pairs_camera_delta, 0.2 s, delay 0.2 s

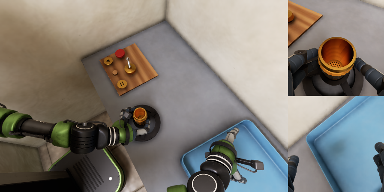R 296 186 503, 70 19 68, -6 98 -21, 126, tips 0 -75 146, 12 74 147, -12 74 147. L -18 85 637, 47 -33 82, 83 50 -27, 59, tips 0 39 145, 12 -38 147, -12 -37 146. Base. Camera 1522, -5 -41 -91

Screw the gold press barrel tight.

R: position x=+0 y=+0 z=+0 | L: position x=+0 y=-1 z=-1 rotation rx=-0.2 ry=-1.9 rz=-4.9 index index_x=+0 index_y=+0 index_z=+0 middle middle_x=+0 middle_y=+0 middle_z=+0 | base forward=+0 left=+0 turn_left=+0.0
